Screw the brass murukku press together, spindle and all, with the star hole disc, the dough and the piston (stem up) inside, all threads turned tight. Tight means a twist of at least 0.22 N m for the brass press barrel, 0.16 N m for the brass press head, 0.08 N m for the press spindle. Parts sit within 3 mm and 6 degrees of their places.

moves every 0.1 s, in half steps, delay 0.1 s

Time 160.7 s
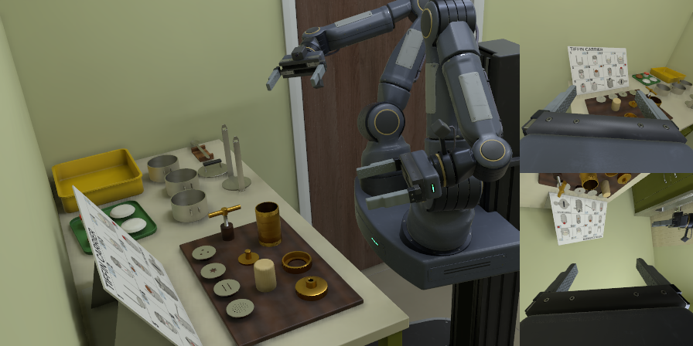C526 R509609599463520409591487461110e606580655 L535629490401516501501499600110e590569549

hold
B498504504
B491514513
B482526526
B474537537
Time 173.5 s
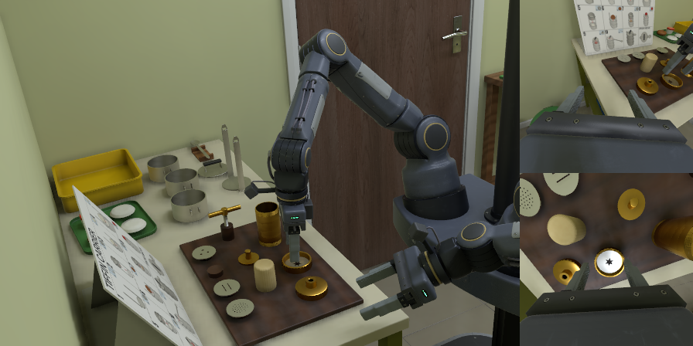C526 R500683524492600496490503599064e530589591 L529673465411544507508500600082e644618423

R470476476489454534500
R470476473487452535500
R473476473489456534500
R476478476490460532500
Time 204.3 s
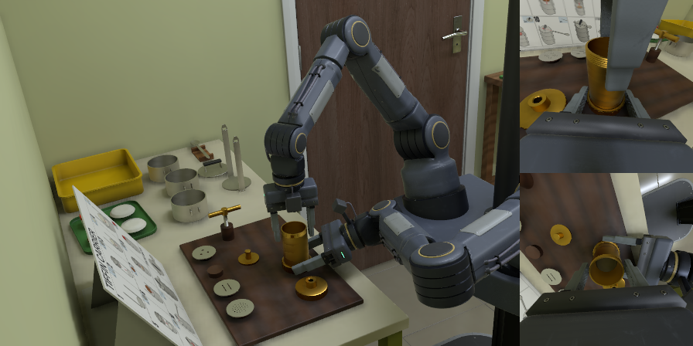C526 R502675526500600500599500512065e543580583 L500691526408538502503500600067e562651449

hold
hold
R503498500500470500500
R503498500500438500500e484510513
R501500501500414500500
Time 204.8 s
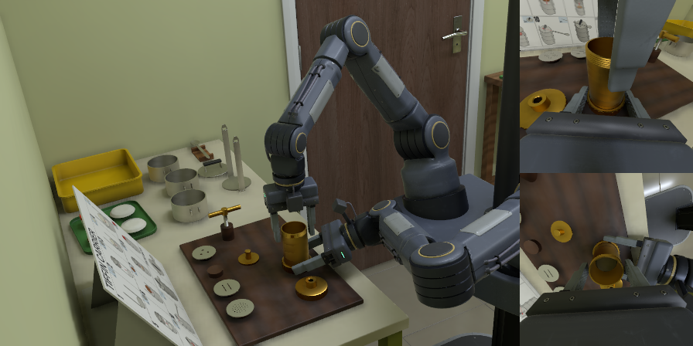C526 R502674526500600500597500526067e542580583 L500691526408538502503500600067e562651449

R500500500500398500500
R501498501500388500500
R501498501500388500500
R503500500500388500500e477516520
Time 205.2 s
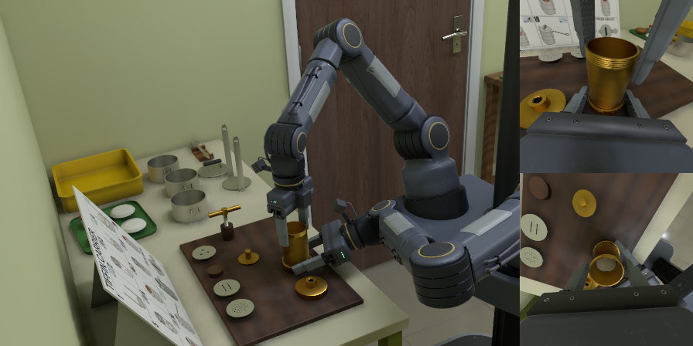C526 R502674526500600500553500585067e539583587 L500691526408538502503500600067e562651449

R503500500500388500500
R501498501500386500500
R500498500500388500500
R501500499500386500500
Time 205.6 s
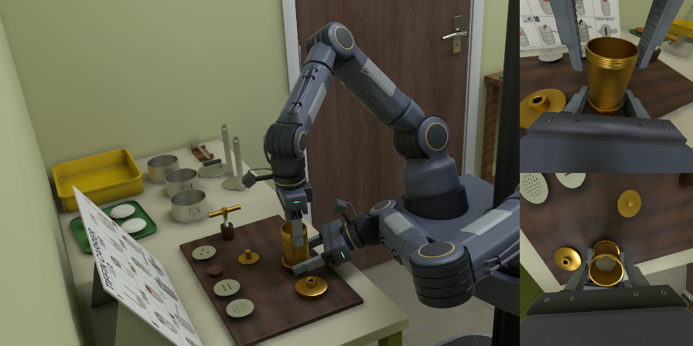C526 R502674526500600500473500596067e535586591 L500691526408538502503500600067e562651449

R503500500500386500500
R501498501500388500500e477522517
R501498501500388500500
R501500501500386500500
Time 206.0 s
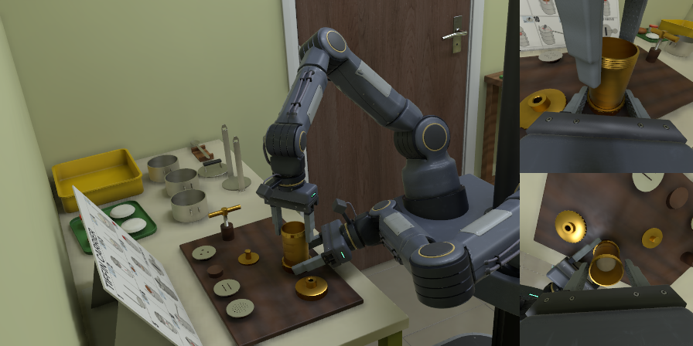C526 R502675526500600500410500544067e531589594 L500691526408538502503500600067e562651449

R503498500500388500500
R503498500500386500500e477526514
R501500499500386500500
R501500501500388500500
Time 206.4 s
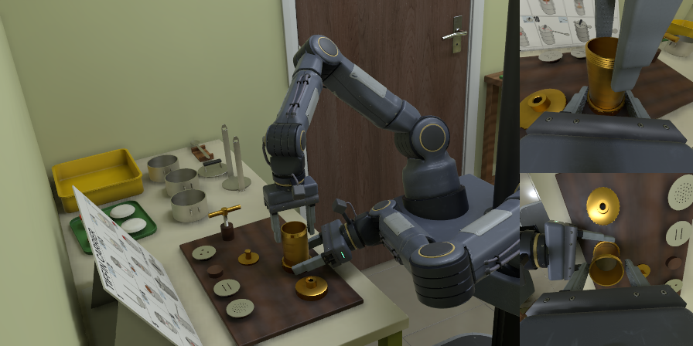C526 R502674526500600500404500473067e527594597 L500691526408538502503500600067e562651449

R503498500500386500500
R503498500500388500500e480526511
R500500500499390501500
R500500500499386501500
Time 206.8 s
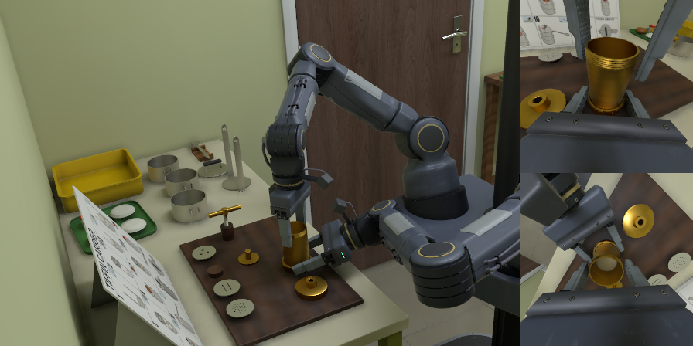C526 R502675526500600500463500407067e523599600 L500691526408538502503500600067e562651449

R503498500500390500480e480530508
R503498500500416500500
R501500501500440500500
R501500501500470500500
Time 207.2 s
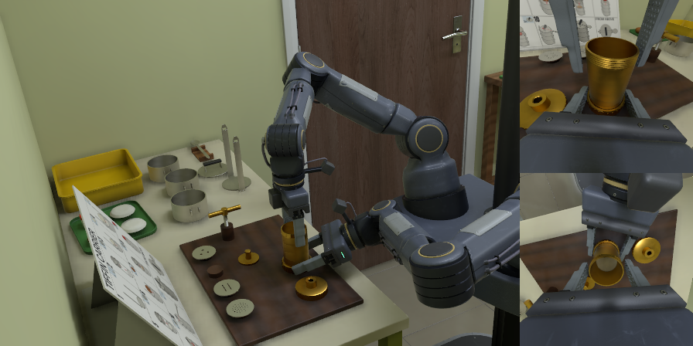C526 R502675526500600500533500405067e519604602 L500691526408538502503500600067e562651449

R503498500500490500500
hold
hold
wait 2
R501498501500530500500
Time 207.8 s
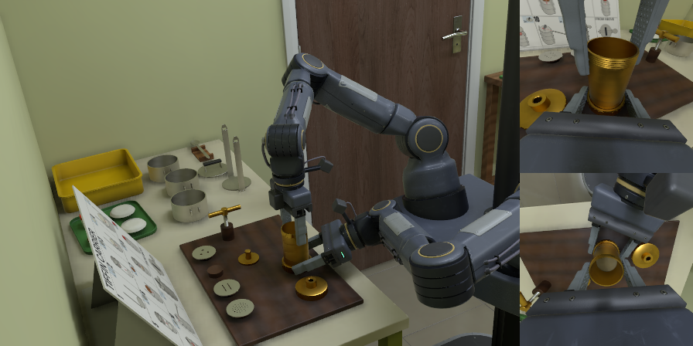C526 R502675526500600500541500409058e519605602 L500691526408538502503500600067e562651449

R501498501500562500500
R501498501500586500500
R503498500500600500500e513480490
R503498500500608500500
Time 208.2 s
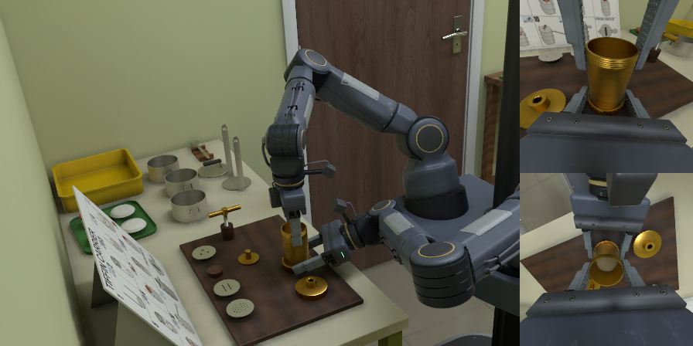C526 R502675526500600500503500400058e521602601 L500691526408538502503500600067e562651449

R503498500500608500500
R503498500500608500500e514480486
R503498500500608500500
R503498500500608500500
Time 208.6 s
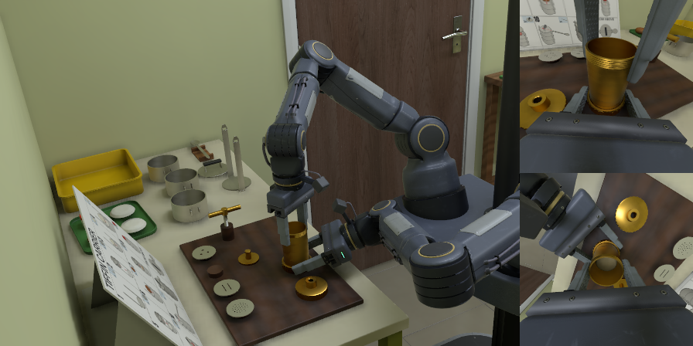C526 R502675526500600500430500428058e524597599 L500691526408538502503500600067e562651449

R503498500500608500500
R501498499500610500500
R501498499500608500500e511486486
R501498499500610500500
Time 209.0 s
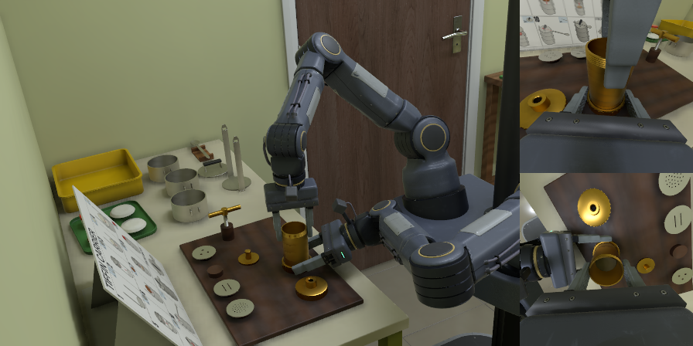C526 R502675526500600500400500501058e528592596 L500691526408538502503500600067e562651449

R501498501500608500500
R501498501500610500500
R500498500500610500500
R500498500500608500500
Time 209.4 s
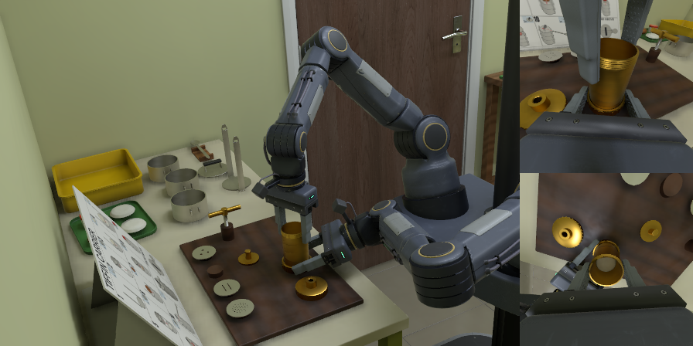C526 R502675526500600500432500573058e532588593 L500691526408538502503500600067e562651449

R500498500500608500500e513490487
R501498501500608500500
R501498501500604500500
R501498501500590500500
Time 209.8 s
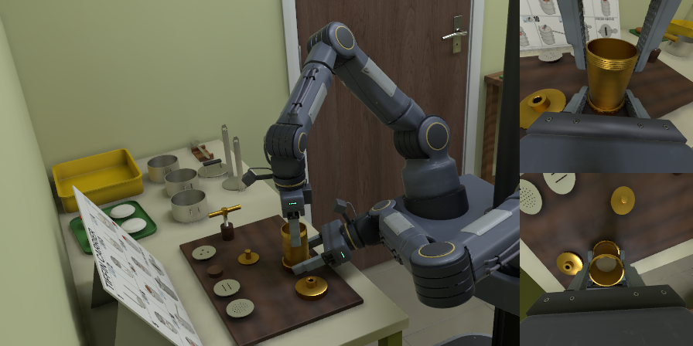C526 R502675526500600500496500600058e536585590 L500691526408539502503500600067e562651449

R500498500500576500500
R500498500500560500500
R501498501500548500500
R501498501499530501500
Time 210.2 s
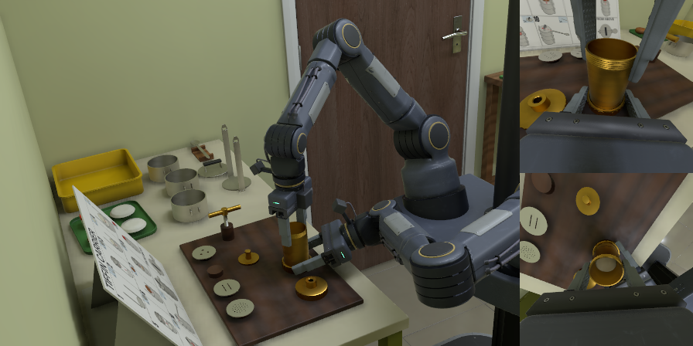C526 R502675526500600501559499581058e538583587 L500691526408539503503500600067e562651449

hold
hold
R503498500500504500510
hold
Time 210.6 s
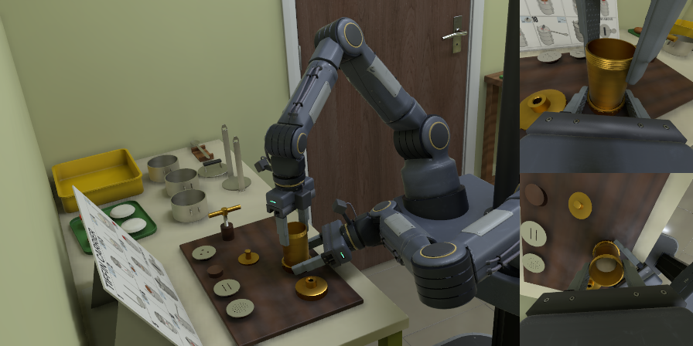C526 R502675526500600500568500574058e539582586 L500691526408538504504500600067e563650448

hold
hold
R500496500
R500480500
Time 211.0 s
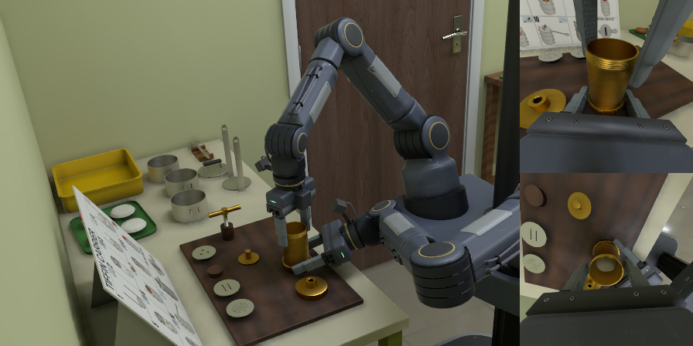C526 R502675526500600500569500573068e539582586 L500691526408538503503500600067e562651449

R501462501
R499440501500496500500
R493428504500490500464e508494517
R480444508500478500500
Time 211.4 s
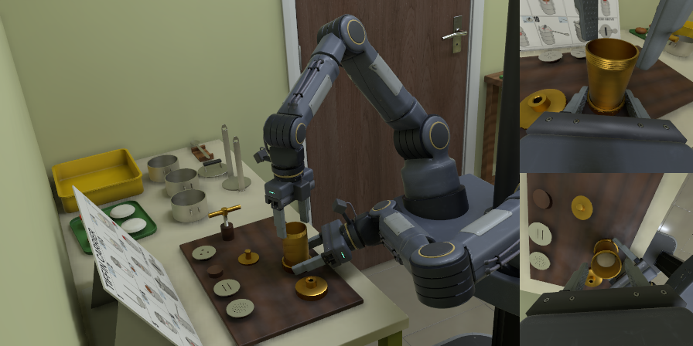C526 R502667526500600500568500573068e541581588 L500691526408538503503500600067e562651449

R466476514500464500500
R453514518500450500500
R443542522500440500500
R436558524500436500500
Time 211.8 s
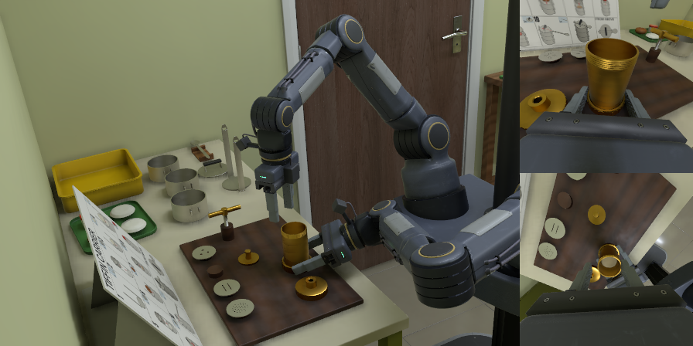C526 R495661529500600500548500588047e539582590 L500691526408538502503500600067e562651449

R436562524500434500500
R441560522500436500500
R445558521499440501500
R459544515499454501500
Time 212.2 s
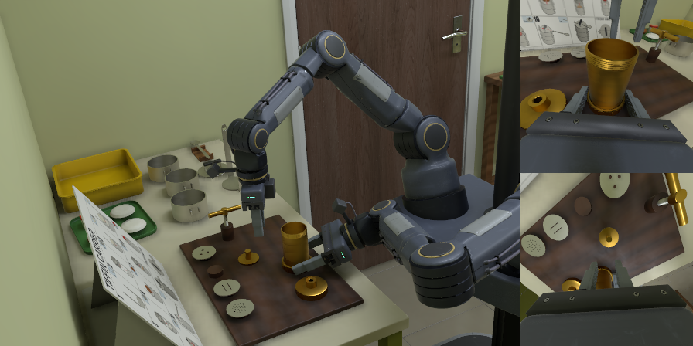C526 R481674534501600500503500600032e529591591 L500691526408538502503500600067e562651449

R473528510501470501500
R486512506501484501500
R494504503
R499500501499498501500
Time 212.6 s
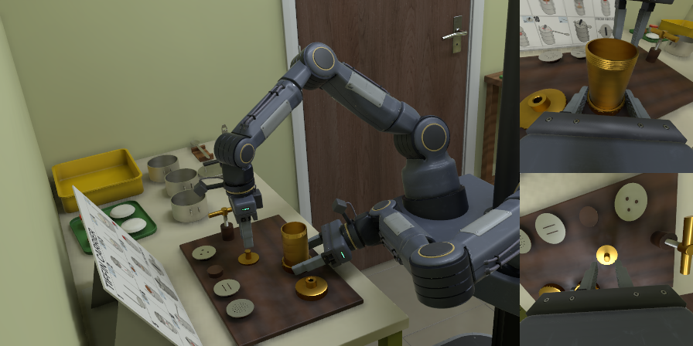C526 R474682536500600500478500597032e524596591 L500691526408538502503500600067e562651449

hold
R503498500500500500500
hold
hold
hold
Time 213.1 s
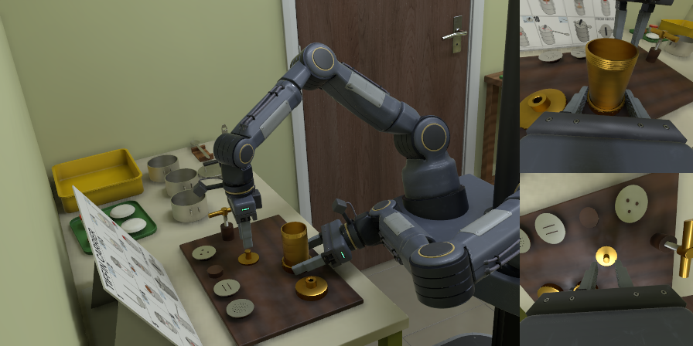C526 R474682536500600500477500597032e524597591 L500691526408538502503500600067e562651449

R501516501
R503532500
R503538500e486520500
R503534500500500500468
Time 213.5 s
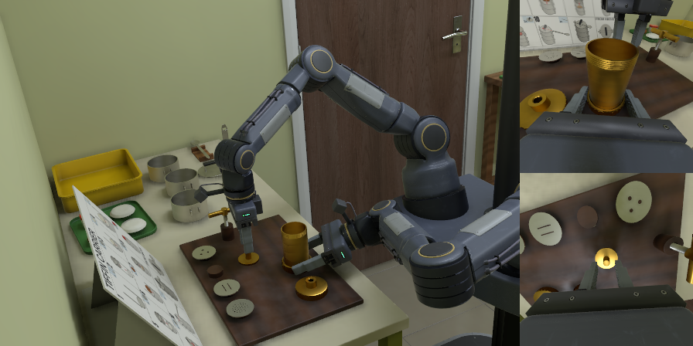C526 R474686536500600500477500597032e523598591 L500691526408538502503500600067e562651449

R501522501
hold
R501500501
hold
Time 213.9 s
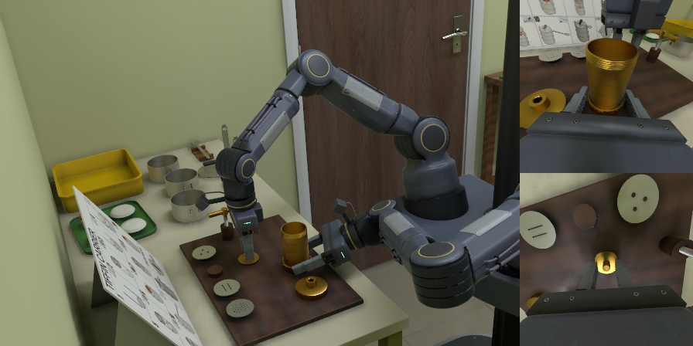C526 R474690536500600500477500597028e521600591 L500691526408538502503500600067e562651449

hold
hold
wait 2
R501478499
R503456500
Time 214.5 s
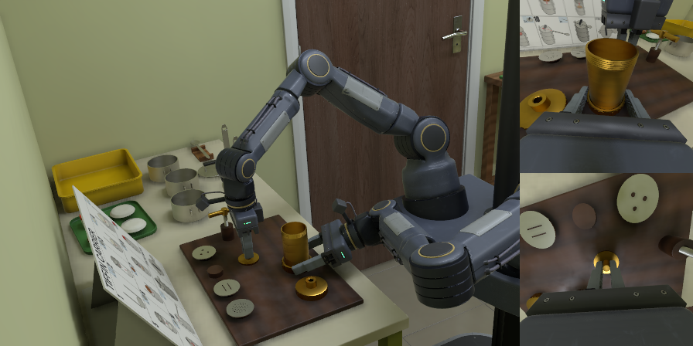C526 R474690536500600500477500597013e521600591 L500691526408538502503500600067e562651449

R506428497
R511408494500502500500
R527400485500506500500
R548408475500512500500
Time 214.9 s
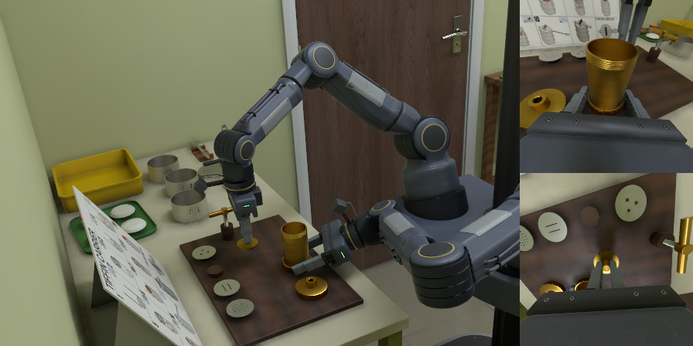C526 R475677536500600500477500597013e525595591 L500691526408538502503500600067e562651449

R567428465500516500500
R575448459500520500500
R561470468500516500500
R542482478500510500500
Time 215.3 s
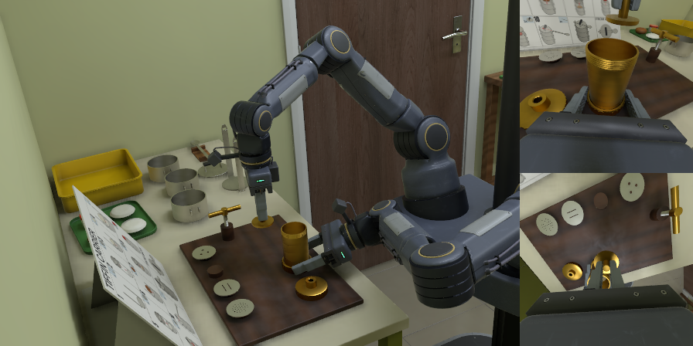C526 R487661529500600500488500599013e534587590 L500691526408538502503500600067e562651449

R524490490500506500500
R511494494
R504498499
hold
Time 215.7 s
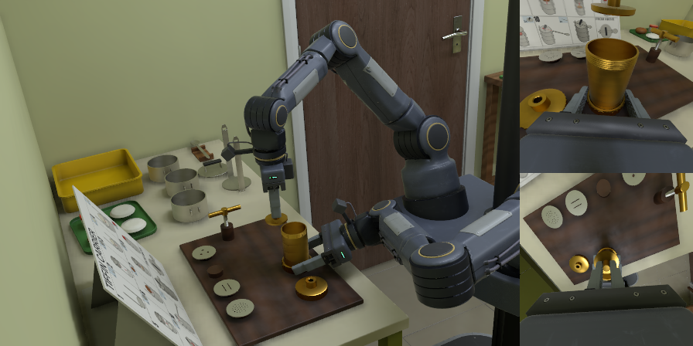C526 R493659526500600500494500600013e536584590 L500691526408538502503500600067e562651449

hold
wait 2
R517500503e499500507
R534502503
R542506503
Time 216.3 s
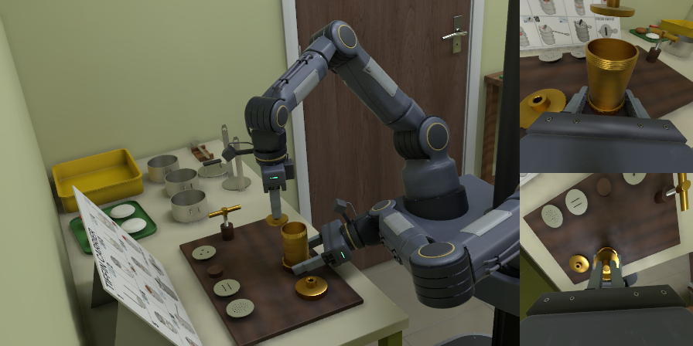C526 R495659526500600500494500600013e536584590 L500691526408538502503500600067e562651449

R544510502
R528518503
R513524501
R503524500
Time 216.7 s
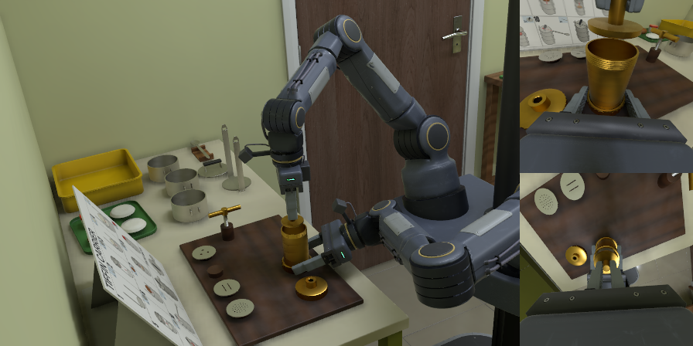C526 R502662526500600500494500600013e539582592 L500691526408538502503500600067e562651449

R503522500
R501526501
R501530501
R503530500
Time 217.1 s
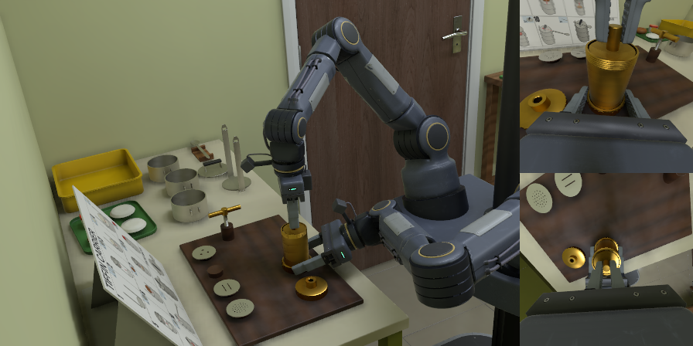C526 R503668526500600500494500600013e538583592 L500691526408538502503500600067e562651449

R503526500
R501516501
hold
hold
